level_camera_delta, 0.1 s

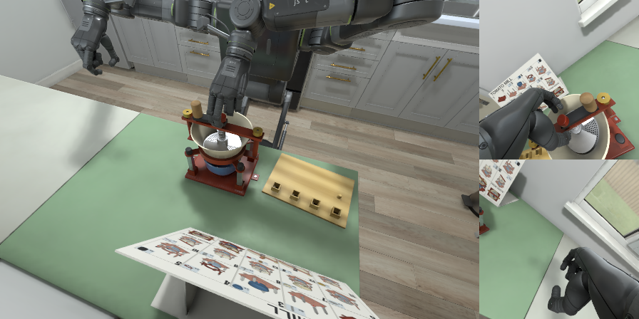R -387 328 613, 0 100 0, -33 0 -94, 20, tips 17 23 106, 17 72 108, 6 44 74, -10 40 66, -22 39 59. L -35 343 438, -5 100 -2, 33 3 94, 46, tips 15 -16 125, 23 -77 125, 6 -77 125, -10 -40 63, -21 -40 58. Base. Camera 562, 2 76 65, 100 -3 0

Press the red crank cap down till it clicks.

R500500500t500500500i500501500m500500500r500500500l501500499 L501487501500500498501t500500500i500500500m500500500r500500501l500500501
